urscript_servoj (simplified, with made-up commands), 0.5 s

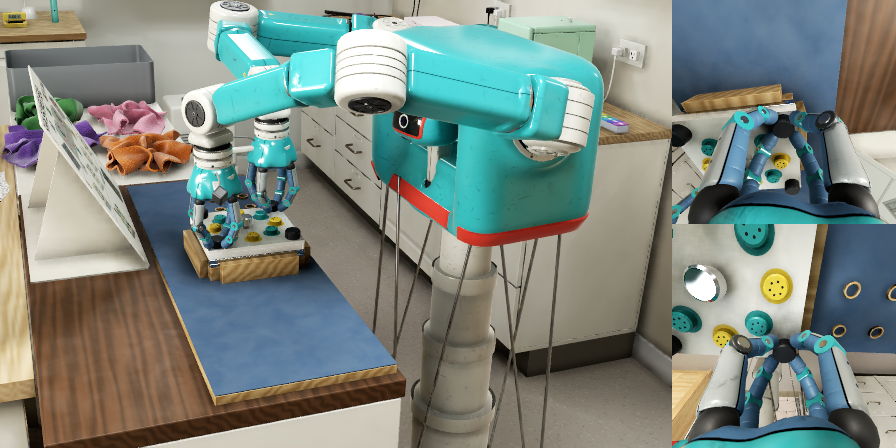R joints 92 41 -81 114 94 -81 -133, 364 -81 83, 0 -1 -100, -71 -71 1, 22, tips 0 -17 123, 18 0 124, 0 18 123, -17 0 123. L joints 108 26 -105 74 -62 68 95, 501 39 85, -1 -1 -100, 82 57 -1, 23, tips 0 17 123, 18 0 124, 0 -19 123, -18 0 123. Torso joints 448. Base. Camera 847 1300 656, -37 -84 -39, -92 39 3
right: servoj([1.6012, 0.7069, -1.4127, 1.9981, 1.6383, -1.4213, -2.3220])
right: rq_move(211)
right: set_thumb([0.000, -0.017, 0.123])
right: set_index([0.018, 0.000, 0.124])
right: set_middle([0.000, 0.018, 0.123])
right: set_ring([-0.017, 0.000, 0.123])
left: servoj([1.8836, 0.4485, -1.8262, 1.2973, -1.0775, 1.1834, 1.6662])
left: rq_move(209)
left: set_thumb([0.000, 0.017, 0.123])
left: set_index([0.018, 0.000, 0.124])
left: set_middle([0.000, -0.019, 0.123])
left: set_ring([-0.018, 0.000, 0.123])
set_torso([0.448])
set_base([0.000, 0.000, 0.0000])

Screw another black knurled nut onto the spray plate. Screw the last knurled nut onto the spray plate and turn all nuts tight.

right: servoj([1.5991, 0.7078, -1.4129, 2.0013, 1.6365, -1.4202, -2.3304])
right: rq_move(250)
right: set_thumb([0.000, 0.008, 0.105])
right: set_index([-0.019, 0.000, 0.094])
right: set_middle([0.000, -0.017, 0.095])
right: set_ring([0.019, 0.000, 0.094])
left: servoj([1.8863, 0.4472, -1.8277, 1.3001, -1.0769, 1.1810, 1.6818])
left: rq_move(249)
left: set_thumb([0.000, -0.001, 0.112])
left: set_index([-0.009, 0.000, 0.106])
left: set_middle([0.000, 0.006, 0.108])
left: set_ring([0.006, 0.000, 0.108])
